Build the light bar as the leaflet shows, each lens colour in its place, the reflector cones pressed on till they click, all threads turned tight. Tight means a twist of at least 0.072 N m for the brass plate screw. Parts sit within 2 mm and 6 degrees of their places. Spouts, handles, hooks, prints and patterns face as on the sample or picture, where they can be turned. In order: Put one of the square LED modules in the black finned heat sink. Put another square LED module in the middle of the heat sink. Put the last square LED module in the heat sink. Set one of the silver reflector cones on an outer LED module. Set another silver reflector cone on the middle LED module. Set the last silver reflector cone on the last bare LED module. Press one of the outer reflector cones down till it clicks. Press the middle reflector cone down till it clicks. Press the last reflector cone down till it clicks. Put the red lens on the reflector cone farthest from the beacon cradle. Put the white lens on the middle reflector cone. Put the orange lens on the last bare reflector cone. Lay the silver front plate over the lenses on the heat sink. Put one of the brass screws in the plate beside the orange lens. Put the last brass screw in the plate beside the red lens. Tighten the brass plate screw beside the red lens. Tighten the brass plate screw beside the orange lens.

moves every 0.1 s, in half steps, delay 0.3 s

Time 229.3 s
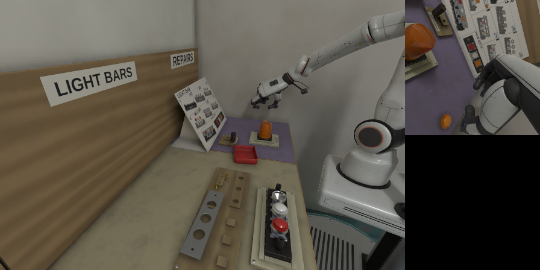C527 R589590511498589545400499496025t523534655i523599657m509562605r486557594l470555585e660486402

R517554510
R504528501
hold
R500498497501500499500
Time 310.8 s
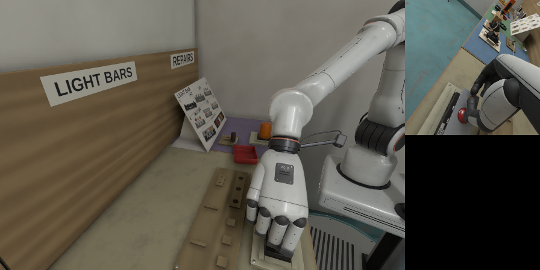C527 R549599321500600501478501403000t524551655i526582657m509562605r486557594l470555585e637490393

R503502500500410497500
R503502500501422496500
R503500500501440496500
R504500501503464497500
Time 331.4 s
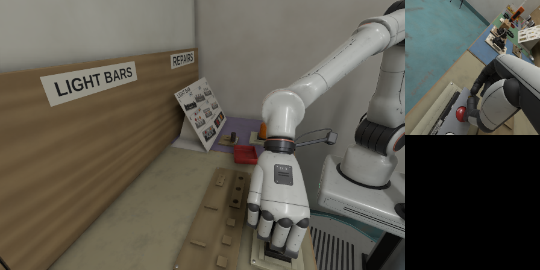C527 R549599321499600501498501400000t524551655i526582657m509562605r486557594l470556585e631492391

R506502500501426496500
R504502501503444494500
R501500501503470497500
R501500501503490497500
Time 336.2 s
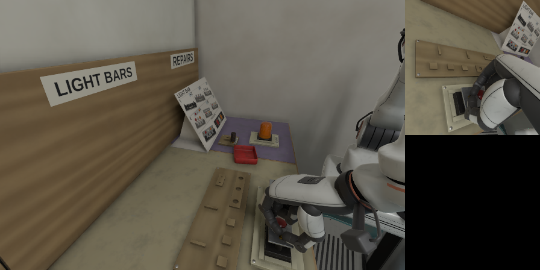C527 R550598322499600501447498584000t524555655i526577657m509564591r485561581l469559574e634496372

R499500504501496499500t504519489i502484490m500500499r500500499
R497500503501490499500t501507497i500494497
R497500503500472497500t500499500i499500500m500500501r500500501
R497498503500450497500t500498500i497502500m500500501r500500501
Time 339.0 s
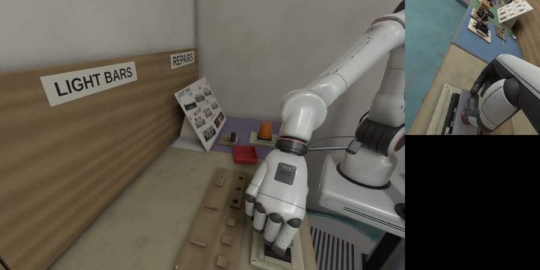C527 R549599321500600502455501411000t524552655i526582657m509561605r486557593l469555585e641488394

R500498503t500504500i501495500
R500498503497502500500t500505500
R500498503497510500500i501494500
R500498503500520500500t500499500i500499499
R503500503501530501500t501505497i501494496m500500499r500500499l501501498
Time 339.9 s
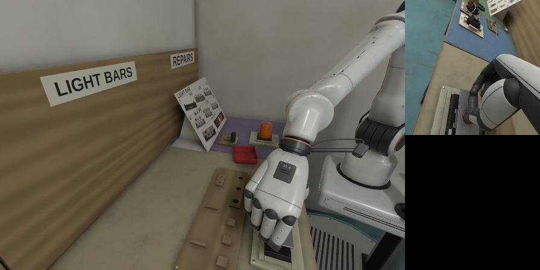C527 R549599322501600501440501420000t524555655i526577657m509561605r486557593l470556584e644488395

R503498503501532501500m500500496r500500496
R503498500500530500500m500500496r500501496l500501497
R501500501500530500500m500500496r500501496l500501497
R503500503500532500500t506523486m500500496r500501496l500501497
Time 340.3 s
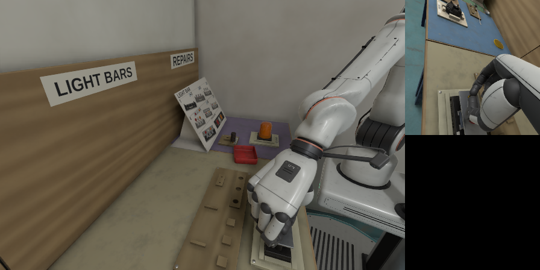C527 R549599322501600501421501439000t523555655i526577657m509561598r486557587l470557578e647487396

R503500503501536501500m500501496r499501496l500501497
R503500503501538501500
R504500501501542499500m500502498r499502498l500501498
R503500503501546499500
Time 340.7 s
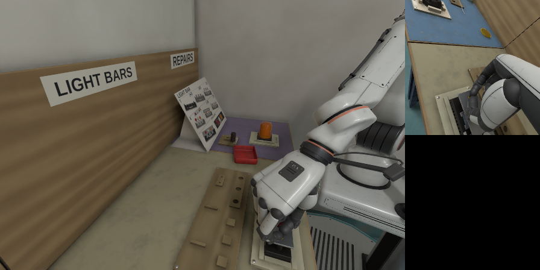C527 R549599323501600501408501460000t522555655i526577657m510561593r486558582l470558574e649487396

R503500503501548501500
R503500503501550501500
R503500500501550499500
R503500500501550499500
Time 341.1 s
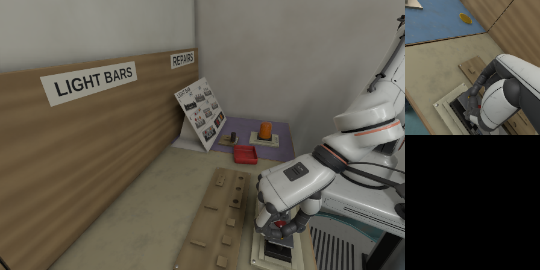C527 R549599323500600501400500491000t522555655i526576657m510564590r486560580l469560572e649487393

R503500500501548499500
R503500503501548499500
R503500500501548499500
R503500500501548499500
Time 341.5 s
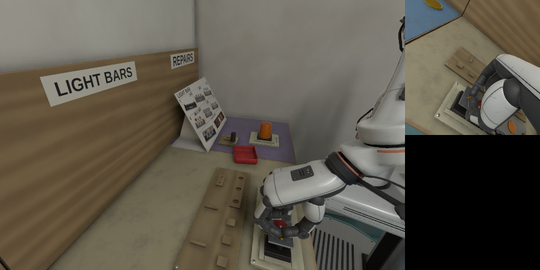C527 R549599323499600500404499528000t521555655i526576657m510564590r486560580l469560572e645489388

R503500500501550499500
R500500500500546497500
R500500500500530497500
Rt509523486m500500499r500501499
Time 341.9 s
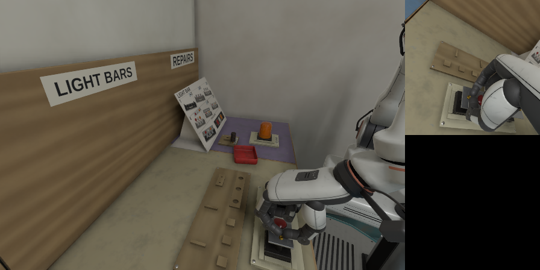C527 R550598323499600500420499560000t521555655i526576657m510564590r486560580l469560572e640491380

hold
hold
Rt505512494i502489494
Rt499500500i500499500m500500501r500499500
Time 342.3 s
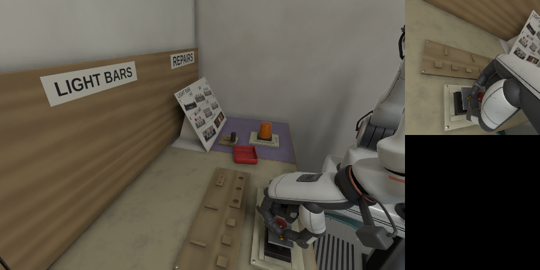C527 R550598323499600501432499574000t520555655i526575657m510564589r486561579l469560572e637494375

Rt500499500i500501500
Rt500498500i500502500
Rt501497500i500503500
Rt501496500i499504500r500501500
Rt503490501i499509500m500499505r500498503l501498505
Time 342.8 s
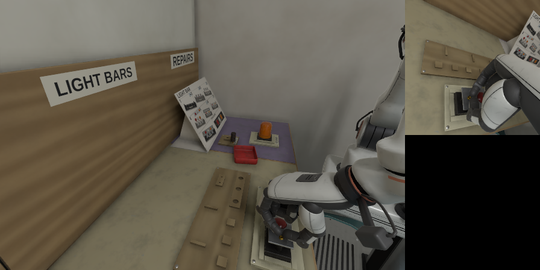C527 R550598323499600501432499574000t519555655i526576657m510564590r486560579l469560572e636494375

Rt504492500i499510500m499499508r500498509l500498504
Rt503495500i499507500m499500508r500498506l501497508
Rm500500508r500499504l500499505
Rt501500500m500500503r500500503l500500504
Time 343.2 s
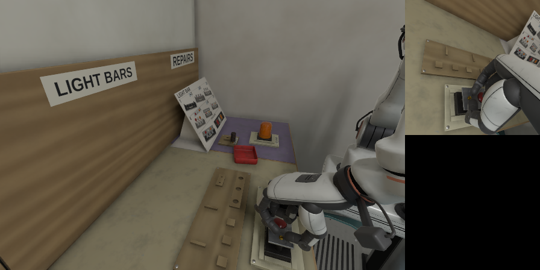C527 R550598323500600501432499574006t522546655i525585657m509562595r486558584l469558576e636494375

Rm500500503r500500503l500500502
R502490504500496500500m500500503r500500503l501500502
R503476508500488500500r500500503l501500502
R506468517500472500500m500500503r500500503l501500502
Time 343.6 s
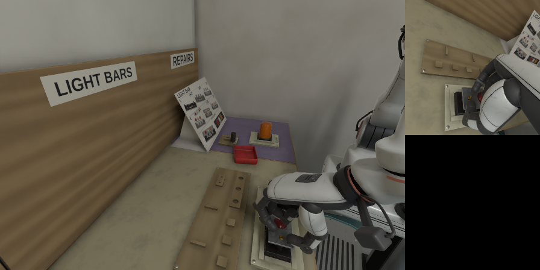C527 R550598323500600501432499574009t524545655i525588657m509562601r486557589l469557581e636494375

R510472525500452500500r500500503
R511480532499440501500l500499501
R512484535499434501500l500499501
R512488535499432501500
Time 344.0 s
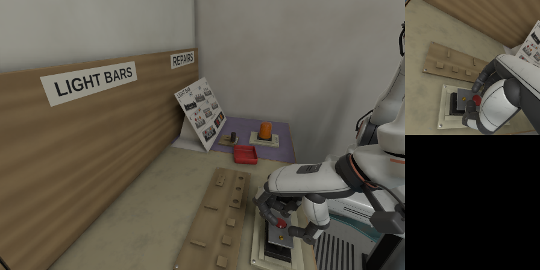C527 R551593326500600501418499558009t524545655i525589657m509562605r486557593l470556584e642490383

R512490535497434500500
R511492532497440500500
R508492529499446501500
R508494526499452501500
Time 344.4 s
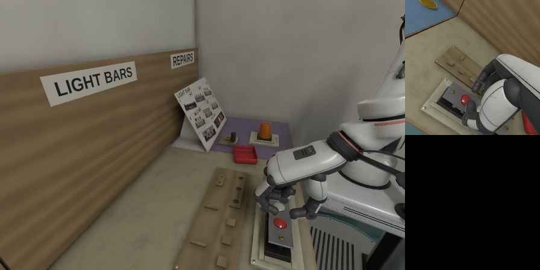C527 R553592332500600501401500517009t524545655i525589657m509562605r486557594l470555585e652487395

R507494525497460503500
R504494522497466503500
R504496520499470501500
R502498518500470500500
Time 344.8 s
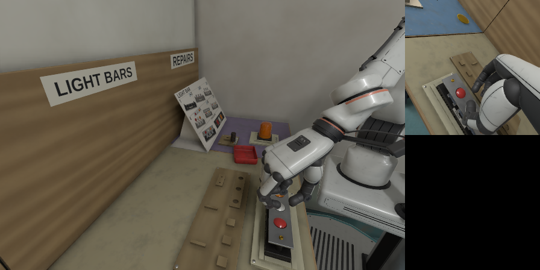C527 R555591338500600501403500477009t524545655i525589657m509562605r486557594l470555585e662486405

R504498520500470500500
R504496520500470500500
R505498518500470500500
R505500518499470499500
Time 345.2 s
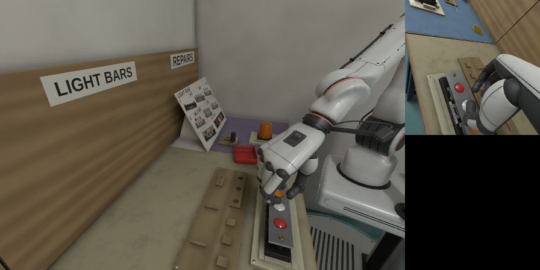C527 R556591342500600501411500454009t524545655i525589657m509562605r486557594l470555585e666486407

R507500520499468499500
R505498521500464500500
R507500522500460500500
R507500525501456499500
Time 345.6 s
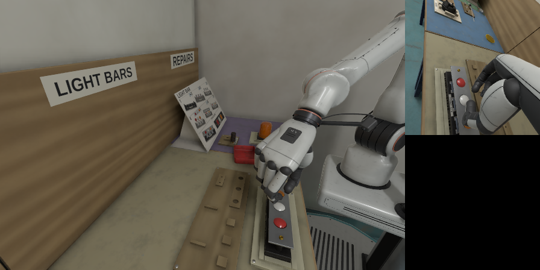C527 R557591345500600500426500432009t524545655i525589657m509562605r486557594l470555585e666486406

R507502528501450499500
R510502531501444499500
R511504532500438497500
R512506535500434497500
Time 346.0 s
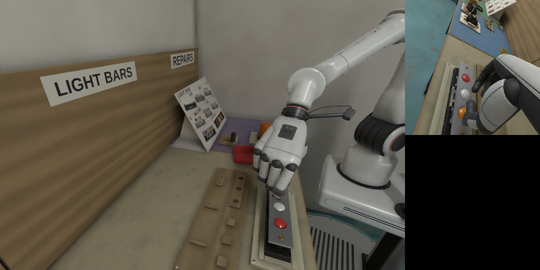C527 R558590349500600500448500415009t524545655i525589657m509562605r486557594l470555585e664486404

R512510538501432499500
R513510536503432497500
R513512536503432497500
R513516533503434497500
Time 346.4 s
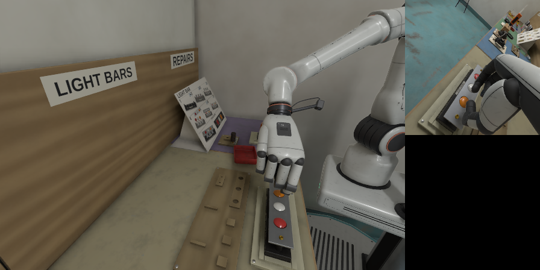C527 R560591356499600499492499400009t524545655i525589657m509562605r486557594l470555585e653486402

R511524529503446497500
R508532521504464496500
R505526513504482496500
hold
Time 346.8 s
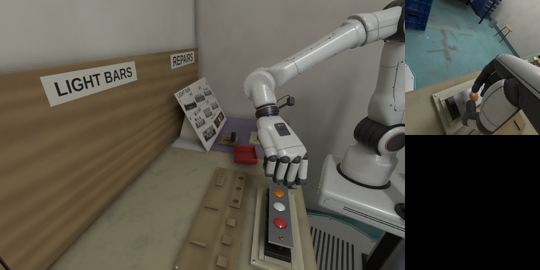C527 R563594363499600499544499410009t524545655i525589657m509562605r486557594l470555585e638489401

hold
R503500503t500501500i500498500
R502502504t501505500i501495500
Ri501495500
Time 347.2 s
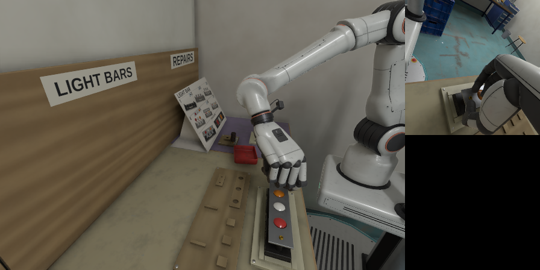C527 R563598365501600500551500414009t524545655i525589657m509562605r486557594l470555585e634490401

R500500503t500504500i501494500
Rt499503500i500495500
Ri500494500
Rt500503500i500494500
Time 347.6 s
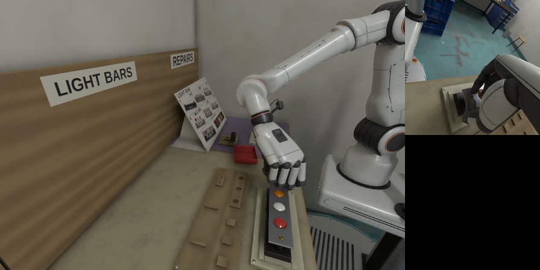C527 R563598365501600500550500414002t525550655i526583657m509562605r486557594l470555585e633490401

R501498501500504500500t500504500i500498500
R500498503500522500500t500504500i500500499
R500500503500544500500t500505500
R500498503500568503500t500505499
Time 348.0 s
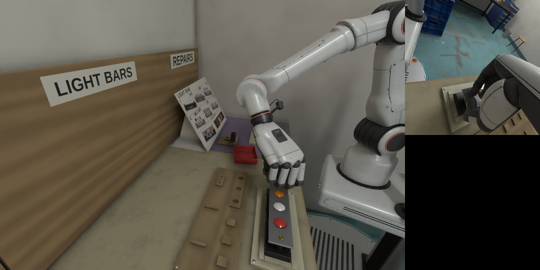C527 R563598365501600500550500413000t524552655i526579658m509562605r486557594l470555585e633490401

R502498504500584503500t500500499i500498499
R502498504499590501500t501502498i501495498m500500498r500500498l501500498
R502498504500590503500m500500496r500501496l501501497
R503498506500584503500t501504498m500500496r500500496l501501497
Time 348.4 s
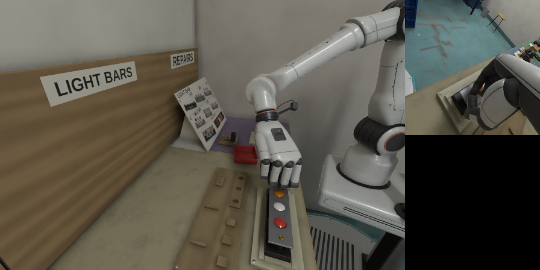C527 R563598366501600501514501401000t524557655i526579657m509562605r486557594l470555585e641488402

R503498506499576504500m500500496r500501496l500501497
R503498506499566504500t501505498i501495498m500500496r499501497l500501497
R503498503502556504500t501506497m500500496r499501497l500501497
R503498503501548501500i501494497m500500497r500501497
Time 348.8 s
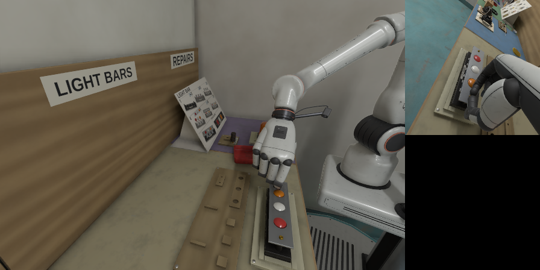C527 R563599366502600501452502412000t524556655i526578657m509562601r486557590l470556581e661486403

R503498503501542501500
R503498503500538503500t502508496i501493496m500500498r500501498l500500498
R503498503500534503500
R503498500501532501500t502509496i502492496m500500497r499501497l500501498
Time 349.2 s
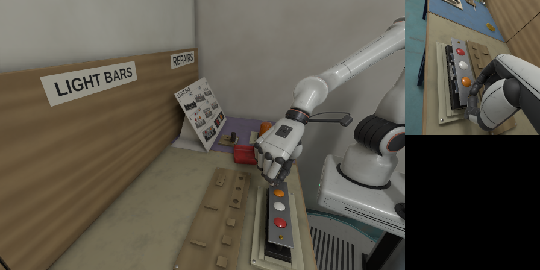C527 R563599367502600500421502439000t524556655i526578657m509562597r486559586l470557578e674487405

R503498500501530501500
R503500500500530500500t502510494i502491495m500501497r500501498l501501498
R503500500500530500500t502511494i501490494r500501498
R503500500500530500500
